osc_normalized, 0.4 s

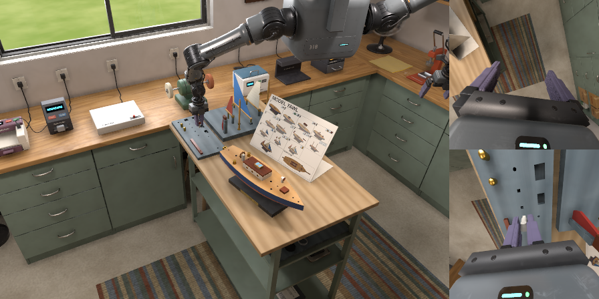R -241 -523 104, 0 -1 -100, -29 96 -1, 16. L 267 428 459, -34 5 -94, 21 98 -3, 94. Base. Camera 1478 -718 1237, -78 15 -61, 19 98 0

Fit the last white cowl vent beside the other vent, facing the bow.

[0.535, 0.220, 0.199, -0.008, 0.003, 0.048, 1.00, 0.000, 0.000, 0.000, 0.000, 0.000, 0.000, -1.00, 0.000, 0.000, 0.000]
